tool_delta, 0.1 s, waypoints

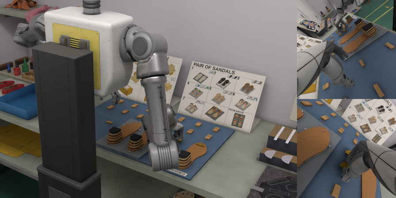R 135 967 1652, 0 100 0, 53 0 85, 9, tips 17 32 122, 18 69 124, 7 47 80, -11 43 71. L -191 871 1924, 0 100 0, -85 0 53, 75, tips 11 -5 134, 26 -96 136, 7 -96 136, -11 -44 71. Base. Camera 989, 1 41 91, 100 -3 0

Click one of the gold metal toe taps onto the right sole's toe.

R500500500500500500491t501505500i501495500m500500500r500500499 L500500500500500500499t500500500i500500500m500500500r500500500 B500500500
